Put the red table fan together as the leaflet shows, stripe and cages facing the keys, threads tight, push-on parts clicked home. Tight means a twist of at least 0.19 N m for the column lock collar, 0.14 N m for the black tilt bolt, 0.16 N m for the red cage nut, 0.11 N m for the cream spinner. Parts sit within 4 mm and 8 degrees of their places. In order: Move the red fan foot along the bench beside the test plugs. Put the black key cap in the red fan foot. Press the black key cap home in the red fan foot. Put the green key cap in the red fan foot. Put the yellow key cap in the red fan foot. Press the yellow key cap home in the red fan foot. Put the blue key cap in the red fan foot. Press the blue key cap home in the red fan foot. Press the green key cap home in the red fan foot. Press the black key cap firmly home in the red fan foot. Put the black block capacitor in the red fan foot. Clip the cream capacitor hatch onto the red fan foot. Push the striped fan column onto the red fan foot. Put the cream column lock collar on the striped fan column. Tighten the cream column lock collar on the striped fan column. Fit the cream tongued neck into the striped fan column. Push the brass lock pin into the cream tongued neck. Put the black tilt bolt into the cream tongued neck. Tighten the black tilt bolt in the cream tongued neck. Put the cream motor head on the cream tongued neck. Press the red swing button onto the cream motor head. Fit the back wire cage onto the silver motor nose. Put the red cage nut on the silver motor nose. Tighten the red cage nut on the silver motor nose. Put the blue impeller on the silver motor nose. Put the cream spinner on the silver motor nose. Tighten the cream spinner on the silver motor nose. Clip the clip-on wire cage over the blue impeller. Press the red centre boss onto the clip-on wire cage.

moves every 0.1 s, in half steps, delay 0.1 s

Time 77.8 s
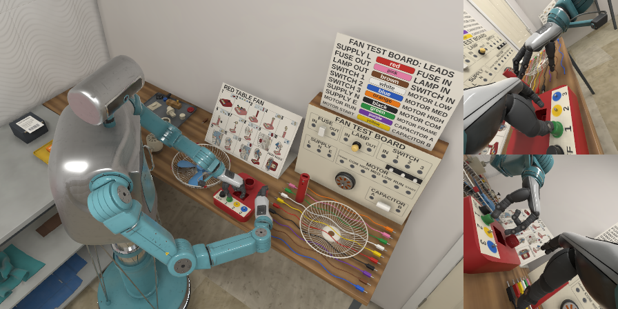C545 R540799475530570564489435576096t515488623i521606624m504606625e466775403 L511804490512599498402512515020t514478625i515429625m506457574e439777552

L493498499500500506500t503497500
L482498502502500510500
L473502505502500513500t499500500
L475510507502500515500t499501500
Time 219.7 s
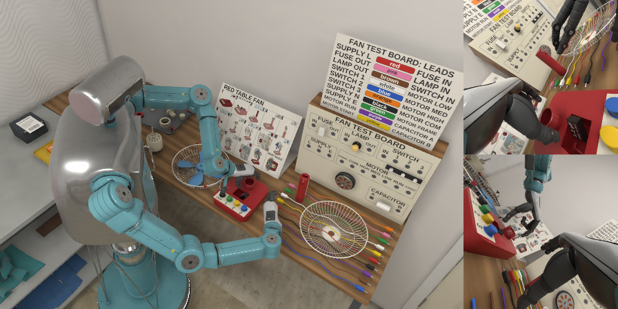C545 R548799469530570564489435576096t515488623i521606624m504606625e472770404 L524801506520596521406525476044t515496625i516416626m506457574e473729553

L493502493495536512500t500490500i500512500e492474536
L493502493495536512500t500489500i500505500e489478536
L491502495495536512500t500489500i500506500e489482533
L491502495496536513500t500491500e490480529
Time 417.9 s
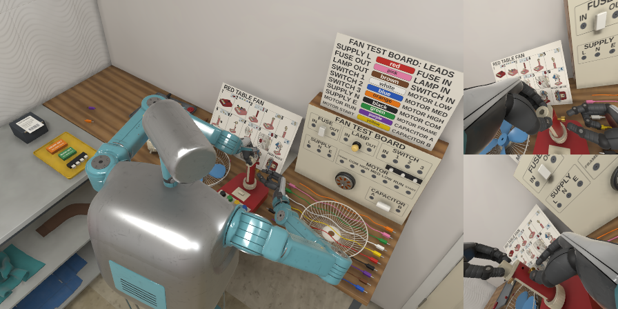C545 R538783501424499566565509575007t515532624i516562626m506544571e581758389 L525768507534594496487500401020t515471624i521438625m504435625e438713509

Ri500495500
Rt500504500i501494500
Rt500504500i501494500
Rt500504500i501494500
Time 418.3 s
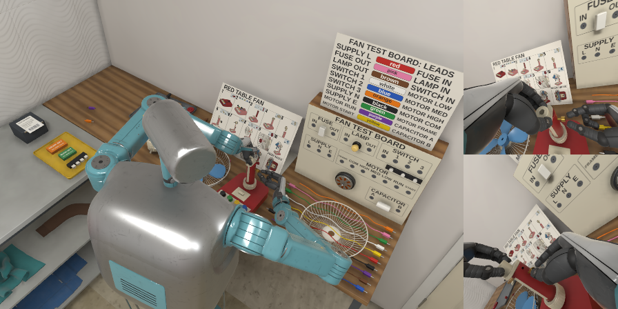C545 R538783501424499566565509575000t515537624i516556626m506544574e581758389 L525768507534594496487500401020t515471624i521438625m504435625e438713509

Rt500504500
Rt500504500
Rt500504498i501495498
Rt500505498m500500497
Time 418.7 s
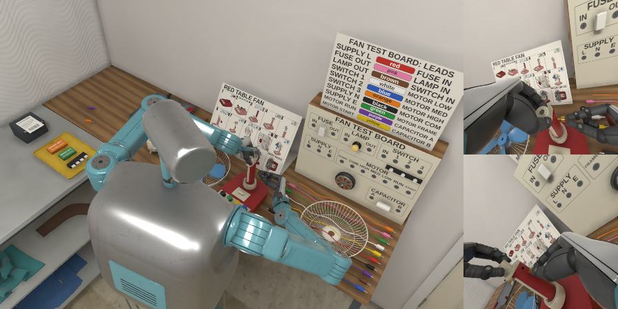C545 R538783501424499566565509575000t515539625i517551626m506544574e581758389 L525768507534594496487500401020t515471624i521438625m504435625e438713509

Rt500504499i500498499
Rm500500499
Rt500505499i500501500
Rt500504499i500502501
Rm500500501
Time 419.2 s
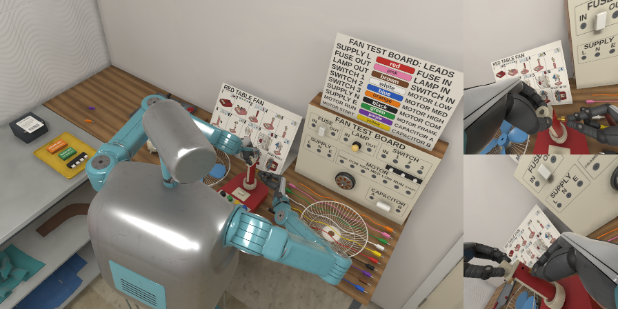C545 R538783501424499566565509575000t515538625i517549625m506544572e581758389 L525768507534594496487500401020t515471624i521438625m504435625e438713509

Rm500500501
Rt501506498i501496498m500500499
Rm500500498 Lt502482494i500513496m500507497
R496500504i500497499m500500497 Lt502478492i500516494m500508496
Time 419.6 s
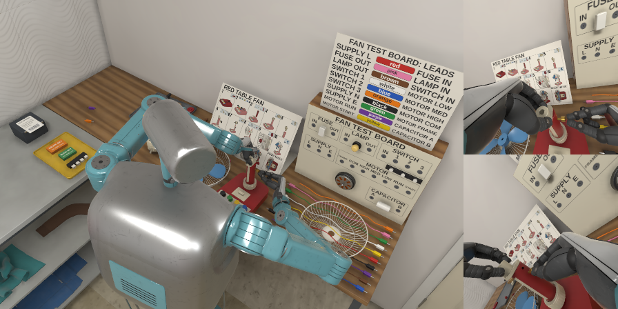C545 R538783501424499566565509575000t515540625i517550625m506544572e581758389 L525768507534594496487500401020t515471624i521438625m504435625e438713509

R492500509t500503499i499501500m500500499 Lt502477492i499516494
R489500512t500503499m500500501
R489500509t500504499i500499500m500500502
R486498509t501508498i501496499
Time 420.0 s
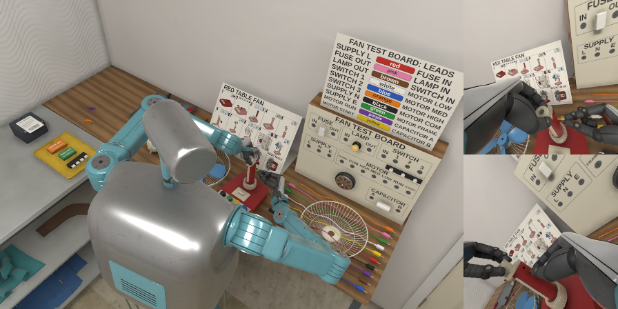C545 R537783502425499566565509575000t515539625i517550625m506544571e580759390 L525768507534594496487500401019t515470624i521438625m504435624e438713509

R485500511t502518494i503486494m500500499
R486500509t503529487i505475487m500500497
Ri505472485
R493498505m500500497
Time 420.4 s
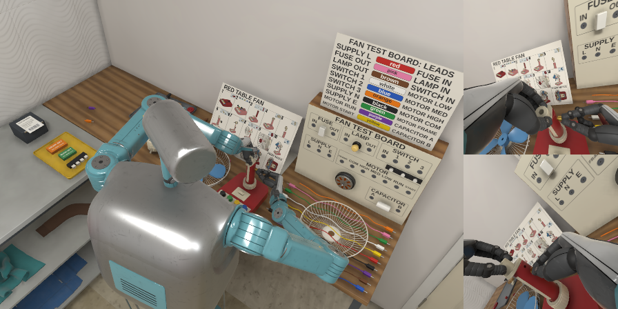C545 R535783504425499566565509575000t513542624i518549625m506544570e579760392 L525768507534594496487500401019t515470624i521438625m503435624e438713509

Rm500500497
Rm500500497
Rm500500497
Rm500500497
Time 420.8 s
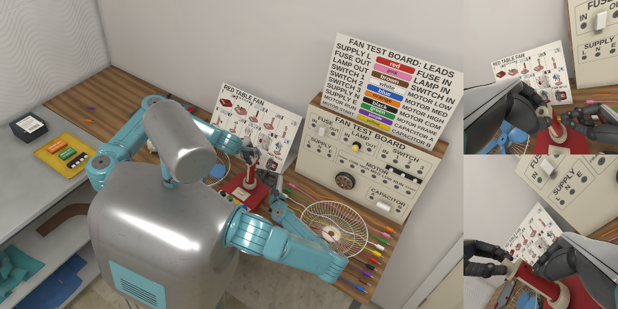C545 R535783504425499566565509575000t511542624i517549625m506544566e579760392 L525768507534594496487500401019t515470624i521438625m503435624e438713509

hold
Rm500501498
R493500505
R490500507
Rt506524490i505475487
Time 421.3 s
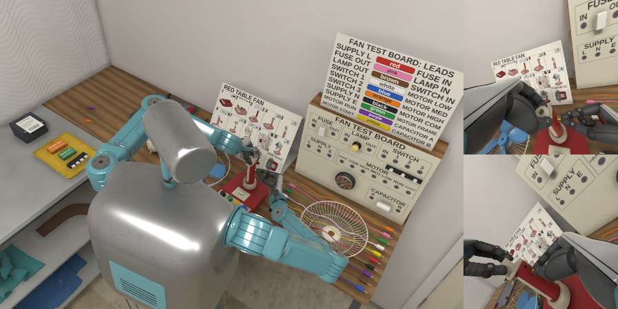C545 R535783504425499566565509575000t511542624i517549625m506545563e579760392 L525768507534594496487500401019t515470624i521438625m503435624e438713509

R490500505t506525489
R490500505t507526489i506474486
Ri505474486
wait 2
R500500497
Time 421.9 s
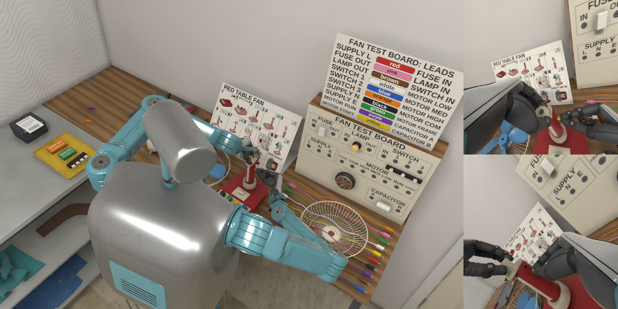C545 R535783504425499566565509575000t511543624i517549625m506545563e579760392 L525768507534594496487500401019t516470624i521438625m503435624e438713509

R508500488
R508500488t506517493i503483492m500499502
R505500494t505501498i500502499m500500506
Rt504489500i498514501m500499510
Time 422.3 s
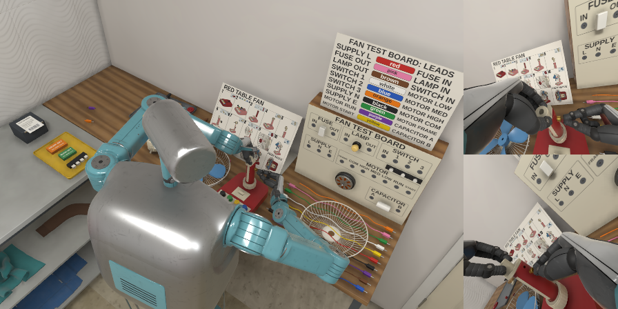C545 R536783503424499566565509575000t512542624i517550625m506544566e580760391 L525768507534594496487500401019t516470624i521438625m503435624e438713509

Rt503489500i498515501m500499509
Ri498509500
Rt500496501
hold
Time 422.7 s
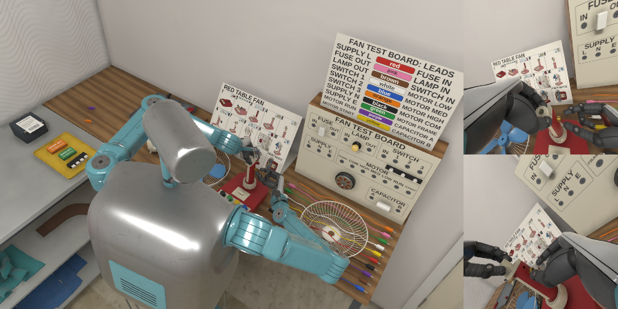C545 R536783503424499566565509575007t515531624i515562625m506543574e580760391 L525768507534594496487500401019t516470624i521438625m503435624e438713509

hold
hold
R493500505
R486500509
R484500512
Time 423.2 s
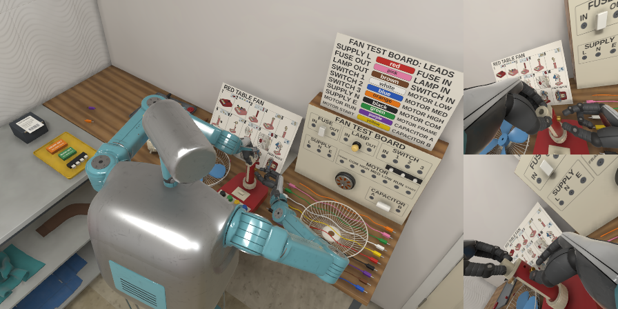C545 R535783504424499565565509575007t515531625i515562625m506543575e579760392 L525768507534594496487500401019t516470624i521438625m503435624e438713509

R488500510
R492498506 Lt500478492i499517494m501509498
hold
R500500500
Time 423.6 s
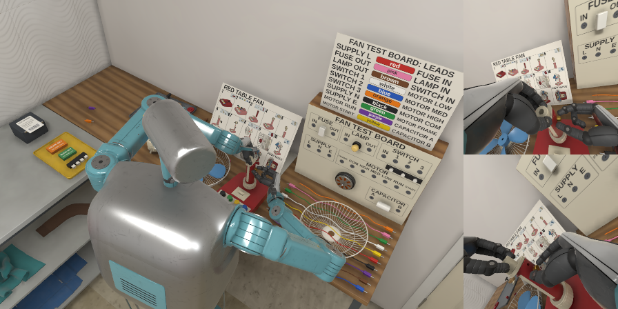C545 R533783505424499566565509575007t515531625i515562625m506543575e578762393 L525768507534594496487500401019t515470624i521437626m504435625e438713509

Rt500505500i500499501
Rt500507500i500497501
Rt500507500i500495500
Rt500501500i501493500
hold
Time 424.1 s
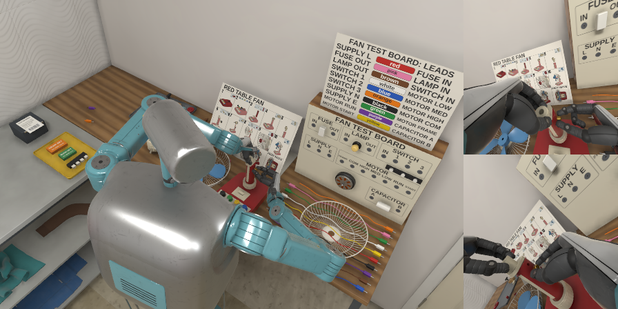C545 R533783505424499566565509575001t515535625i516559626m506543574e578762393 L525768507534594496487500401019t515470624i521437626m504435625e438713509

Rt501510497i501492497m500500499
Rt502518494i502487494m500500497
Rt502523491i503483492
Rt502522492m500500497
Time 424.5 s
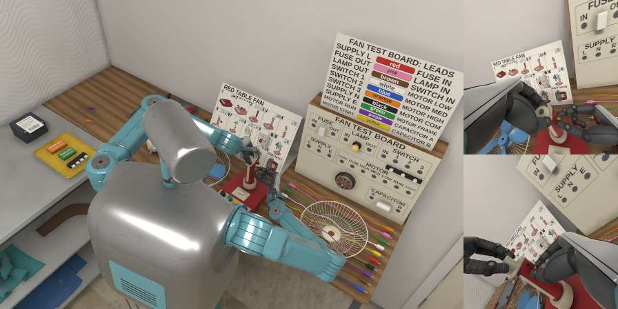C545 R533783506424499565565509575000t515536625i516557625m507543573e578762393 L525768507534594496487500401019t515470624i521437626m504435625e438713509

Rt502520493m500500497
Ri503482493m500500497
Rm500500497
hold
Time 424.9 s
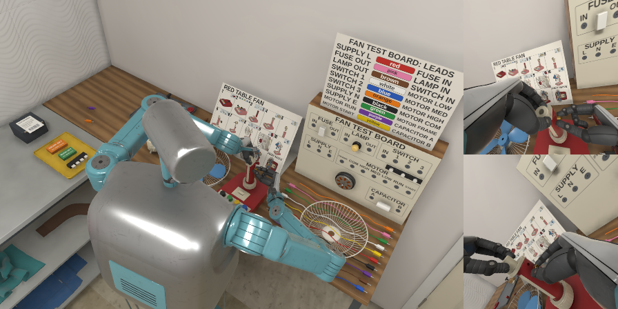C545 R533783505424499565565509575000t515536625i516557626m507544568e578762393 L525768507534594496487500401019t515470624i521437626m504435625e438713509

Rm500500497
R503500497
R506500497m500500497
R506500497
R507500495m500501498
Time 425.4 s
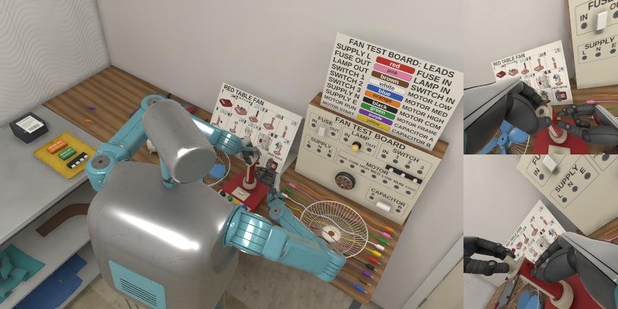C545 R533783505424499565565509575000t515537625i516558626m507544565e578761393 L525768507534594496487500401019t515470624i521437626m504435625e438713509

hold
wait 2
R503500500
R500500500t502515495i502486495m500500499
Rt501505499i501495499
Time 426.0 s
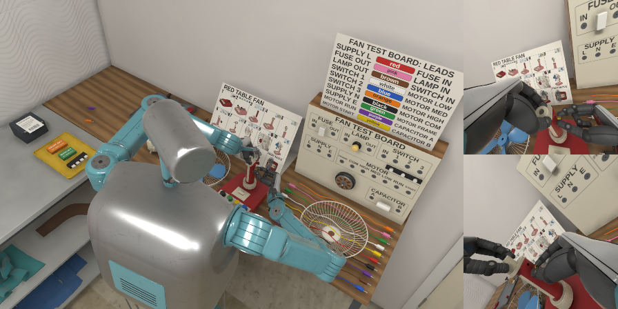C545 R533783505424499565565509575000t515537625i516558626m507545564e578762393 L525768507534594496487500401019t515470624i521437626m504435625e438713509

Rt500499500i500501500m500500501
Rt500499500i500501500m500500501
R500500500t500499500i500502500
Rt500498500i500502500
Rt500494499i499505499m500499501
